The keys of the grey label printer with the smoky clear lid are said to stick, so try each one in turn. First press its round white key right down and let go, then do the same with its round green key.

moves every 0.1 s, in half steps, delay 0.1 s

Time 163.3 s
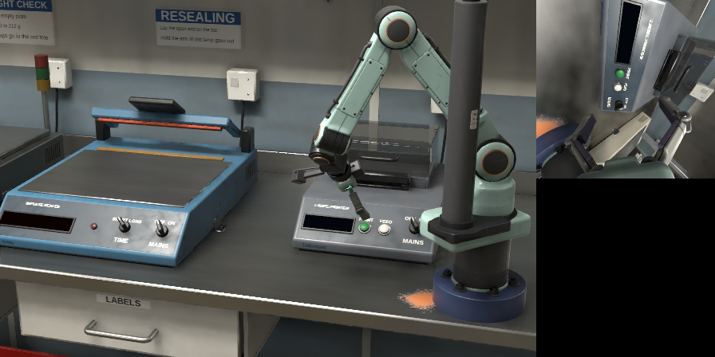C519 R543650670540568562480441578092e553560630

hold
hold
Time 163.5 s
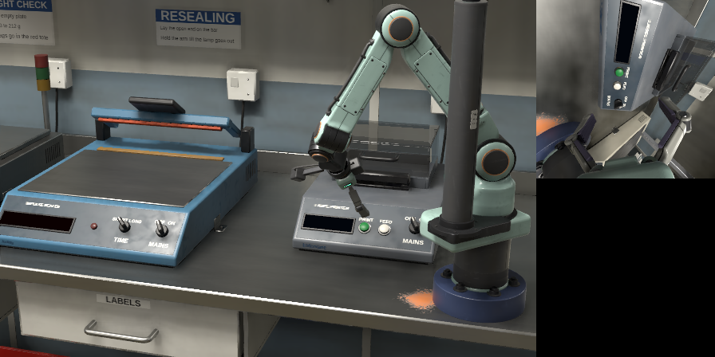C519 R543649669540568562480441578092e553560629

hold
hold
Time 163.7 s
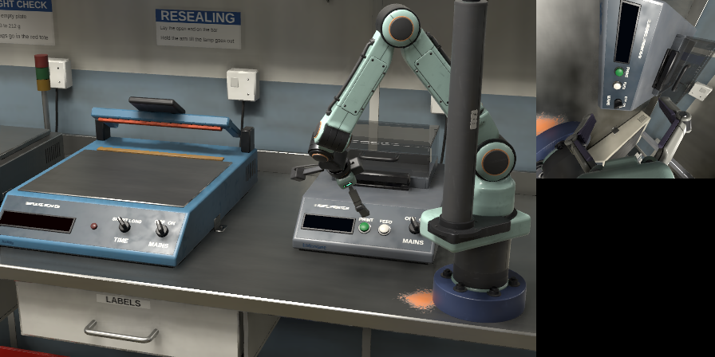C519 R543649669540568562480441578092e553560629

hold
hold
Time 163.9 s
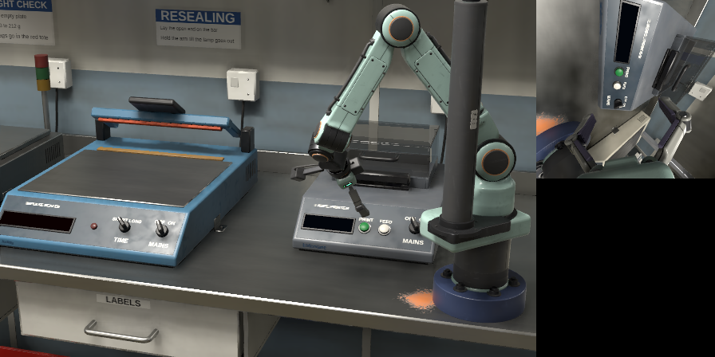C519 R543649669540568562480441578092e553560629

hold
hold
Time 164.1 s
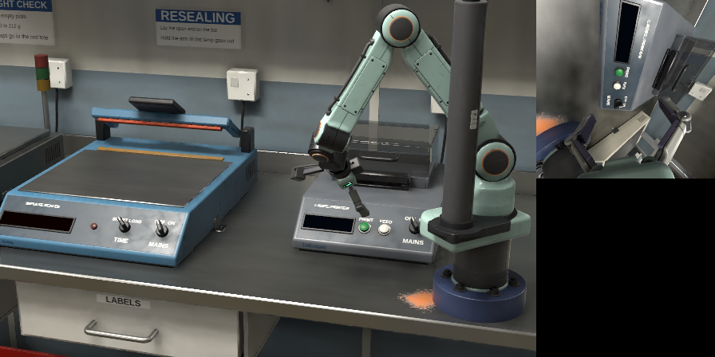C519 R543649669540568562480441578092e553560629

hold
hold
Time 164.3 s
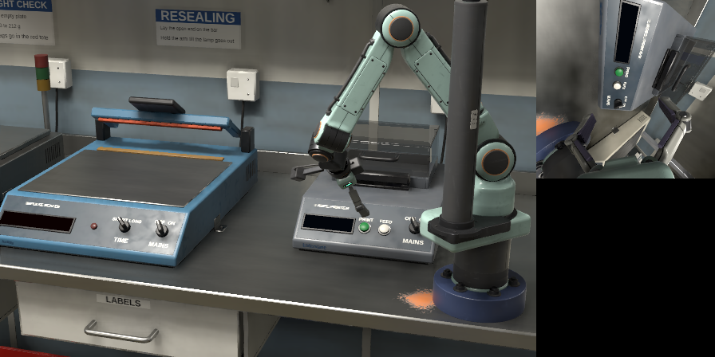C519 R543649669540568562480441578092e553560629

done
